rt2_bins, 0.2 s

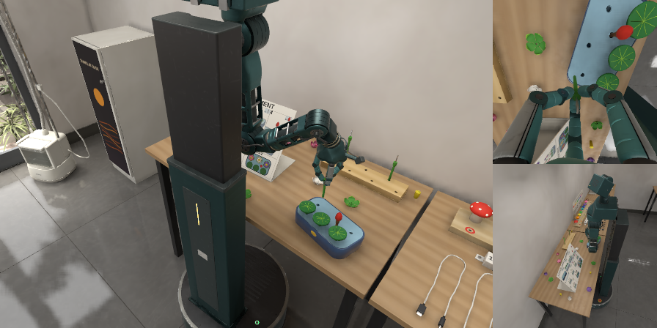R 154 -286 159, 1 0 -100, -86 52 -1, 9, tips 0 -10 152, 13 7 152, -11 7 152. Base. Camera -672 -555 845, 64 47 -61, 60 -80 1

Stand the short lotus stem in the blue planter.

0 116 130 122 128 128 128 255 128 128 128 128 128 128 128 128 128 128 128 128
